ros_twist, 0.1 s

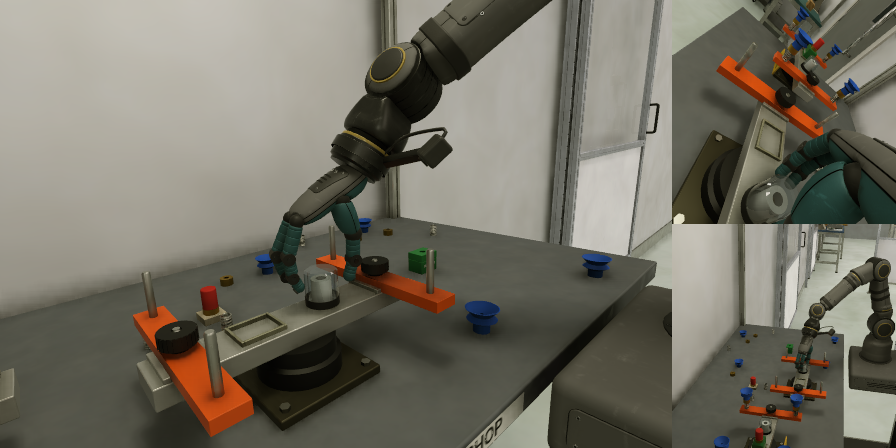R 367 280 99, 0 -2 -100, 37 93 -2, 43, tips 12 11 105, 17 67 105, 3 67 105. Base. Camera 58 506 247, 76 -61 -23, -63 -77 -6

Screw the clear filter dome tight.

twist: {linear: {x: -0.002, y: -0.003, z: 0.001}, angular: {x: -0.01, y: -0.02, z: 1.95}}
gripper: {position: 0.043}
thumb: {thumb_x: 0.000, thumb_y: 0.000, thumb_z: 0.000}
index: {index_x: 0.000, index_y: 0.000, index_z: 0.000}
middle: {middle_x: 0.000, middle_y: 0.000, middle_z: 0.000}
cmd_vel: {linear: {x: 0.000, y: 0.000}, angular: {z: 0.00}}
